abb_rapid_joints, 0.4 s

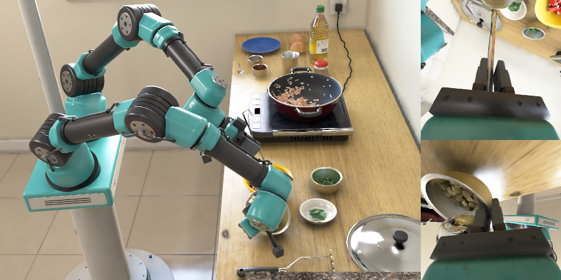R joints 25 49 75 13 72 23, 604 -462 69, -14 60 -79, -80 -53 -27, 9. L joints -48 61 68 106 -36 -83, 620 -359 264, 78 -24 -58, 11 96 -25, 16. Camera 535 -1554 1098, -2 83 -55, 100 -2 -8
T_ROB_R: MoveAbsJ [24.5,48.7,74.6,13.0,71.9,22.6], vmax, fine, tool0;
T_ROB_R: g_MoveTo 8.5;
T_ROB_L: MoveAbsJ [-48.1,61.1,67.6,105.5,-35.8,-82.7], vmax, fine, tool0;
T_ROB_L: g_MoveTo 15.6;

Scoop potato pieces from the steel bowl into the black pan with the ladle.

T_ROB_R: MoveAbsJ [23.4,44.4,83.7,10.3,57.0,20.2], vmax, fine, tool0;
T_ROB_R: g_MoveTo 0.0;
T_ROB_L: MoveAbsJ [-48.5,60.3,69.9,102.5,-36.1,-78.8], vmax, fine, tool0;
T_ROB_L: g_MoveTo 0.0;
